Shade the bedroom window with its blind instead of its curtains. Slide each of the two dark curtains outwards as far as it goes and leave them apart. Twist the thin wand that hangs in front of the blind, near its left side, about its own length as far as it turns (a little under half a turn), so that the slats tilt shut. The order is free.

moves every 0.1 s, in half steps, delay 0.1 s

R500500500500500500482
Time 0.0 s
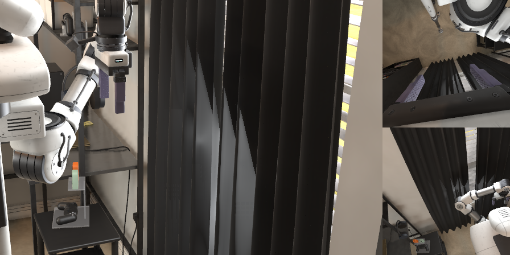C520 R461602567500600499458500591110e444588644

R508502509498494494500
R521506525494484487463
R535510541488472479500
R548514554483464473460
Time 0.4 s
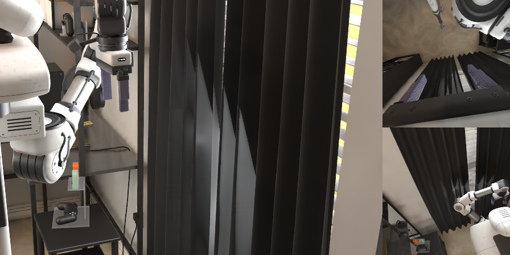C520 R464602571506600497451506587094e443590646

R554514559479456468469e441558554
R556510560475452466465e432558549
R553506554473450468500e411546540
R549504550473450471475e402536530
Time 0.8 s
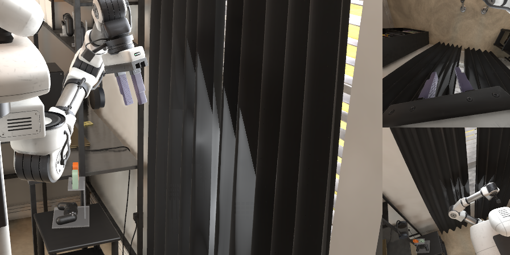C520 R476605583531594486430532564037e431601657

R544502544470448473500e414534522
R542498541468448474477e432538518
R539496538467450476500e441536513
R535496533465450477500
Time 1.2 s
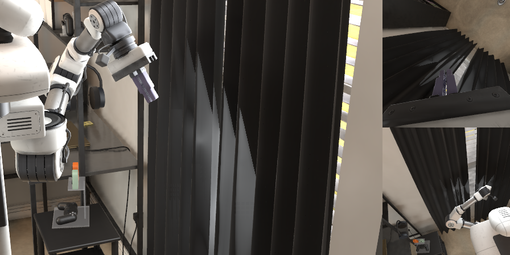C520 R485605592554582483421557525000e414609662

R533494527464450478500
R532494526462452480500
R529494525461452481500
R528496524461452481500
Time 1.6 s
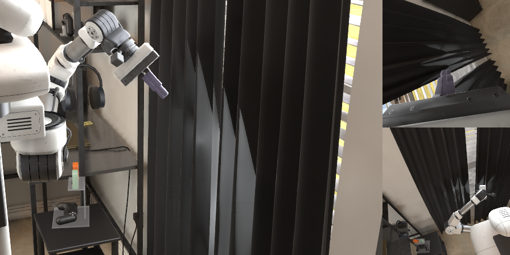C520 R492604598571569485430569480000e403615663

R526496522459454482500
R526496522458454481500
R525498524458454481500
R525500524456456479500
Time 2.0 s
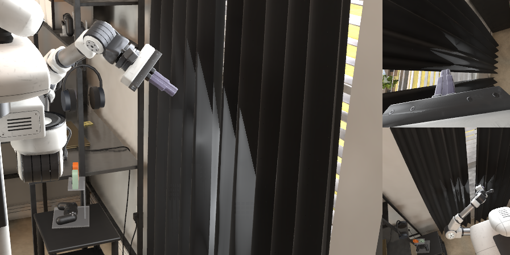C520 R498603603583555494453564439000e394616662

R525500524455458480500
R523502525454458479500e480496491
R523504525454458479500e486494493
R523504525454460479500
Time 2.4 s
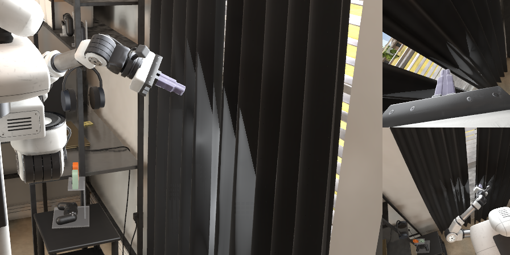C520 R503604609591542505485544411000e388615660

R523506528455462478500
R523506528457462476500
R521508525461468478500
R515506518469476484500
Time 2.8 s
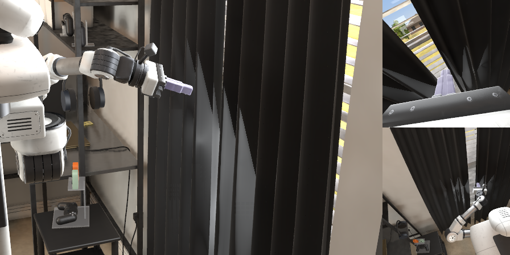C520 R508605614593531519516513402000e387613659

R507504512481486490500
hold
R501500502499498498500
hold
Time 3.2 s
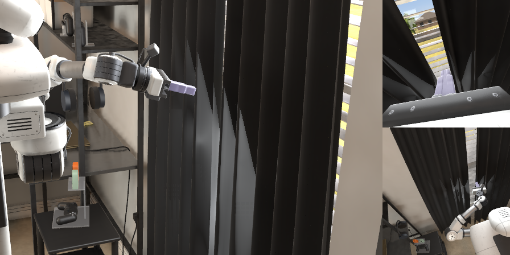C520 R509606616593527524525500403000e389613660

hold
R508500509
R522500520
R542500535
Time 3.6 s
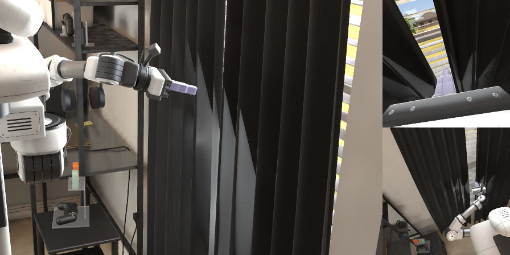C520 R511606617593527524525500403000e390613660

R563500544
R570498543
R566498536
R559500527
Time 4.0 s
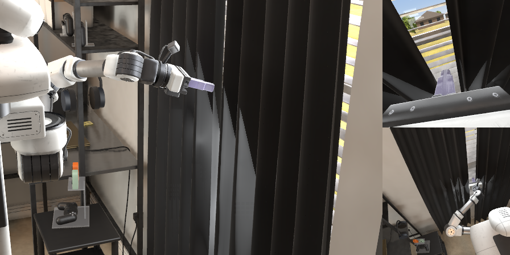C520 R523606626593528524525500403000e397614662

R557500518
R551498499e547482500
R544498474e549474496
R536498452499500498500e556472492
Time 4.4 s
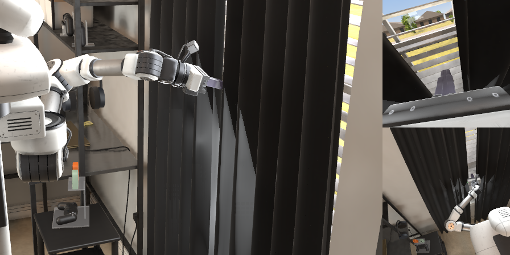C520 R535606628593528524525500403000e407613663

R533500436e569478492
R535500424e593492493
R541500411e609496487
R543500404e621502480
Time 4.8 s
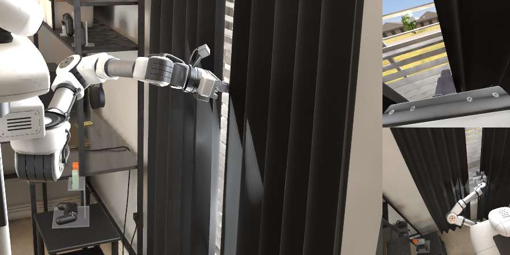C520 R542606615593527524526500403000e421609662

R541500403e621500470
R541500406e620506463
R540500407e605496454
R534500419
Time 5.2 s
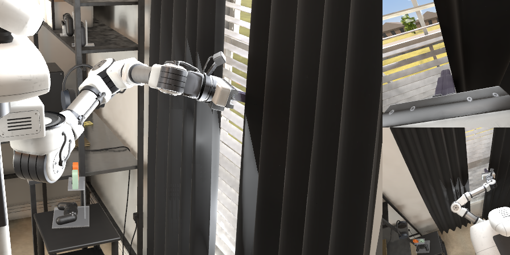C520 R551606595593527525526500403000e446609656

R526500437e562490462
R514498460e543504477
hold
hold
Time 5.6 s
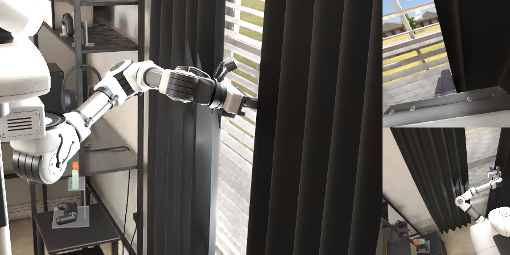C520 R556606584593527525526500403000e460608648

hold
R499500496
R502500493
R504500489
R505500488
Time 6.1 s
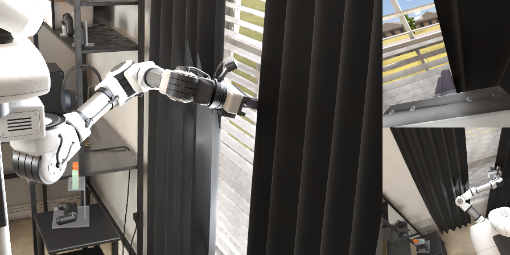C520 R556606584593527525525500403000e461608647

R504500486
R504500489
R504500489
R505500488
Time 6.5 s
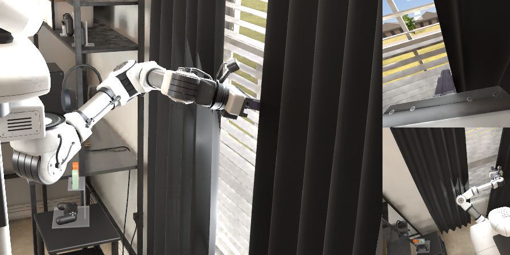C520 R557606582593527524525500403000e463607646

R504500486
R504500486
R504500489
R500500500
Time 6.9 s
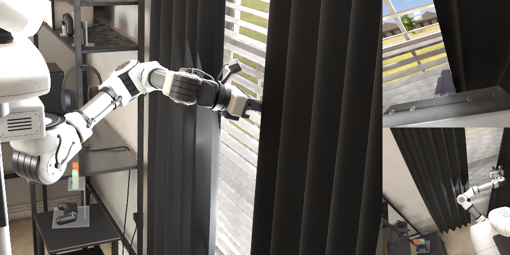C520 R558606580593527525526500403000e464606644

hold
hold
hold
hold
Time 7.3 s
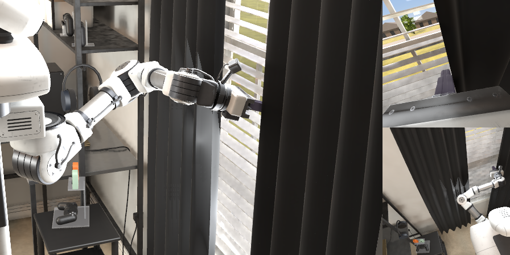C520 R558606580593527524525500403000e464607645

hold
R488502520
R476504546499498498500
R464512579501486494500
R457522598504474492500
